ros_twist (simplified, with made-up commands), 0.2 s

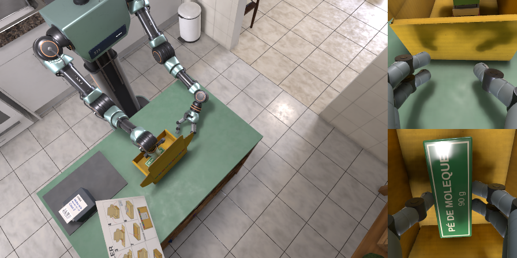R 598 -232 62, -1 0 -100, 100 -2 -1, 40, tips 0 -29 145, 12 28 146, -12 29 147. L 614 -37 45, 12 -85 -52, -99 -4 -16, 50, tips 0 34 146, 12 -33 146, -12 -34 147. Base. Camera 1003 -370 1251, -27 30 -91, 76 65 -1

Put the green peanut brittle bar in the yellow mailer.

right_twist: {linear: {x: -0.001, y: 0.000, z: -0.035}, angular: {x: 0.00, y: 0.00, z: 0.00}}
right_gripper: {position: 0.026}
right_thumb: {thumb_x: 0.000, thumb_y: 0.000, thumb_z: 0.000}
right_index: {index_x: 0.000, index_y: 0.000, index_z: 0.000}
right_middle: {middle_x: 0.000, middle_y: 0.000, middle_z: 0.000}
left_twist: {linear: {x: 0.000, y: 0.000, z: 0.000}, angular: {x: 0.00, y: 0.00, z: 0.00}}
left_gripper: {position: 0.050}
left_thumb: {thumb_x: 0.000, thumb_y: 0.000, thumb_z: 0.000}
left_index: {index_x: 0.000, index_y: 0.000, index_z: 0.000}
left_middle: {middle_x: 0.000, middle_y: 0.000, middle_z: 0.000}
cmd_vel: {linear: {x: 0.000, y: 0.000}, angular: {z: 0.00}}
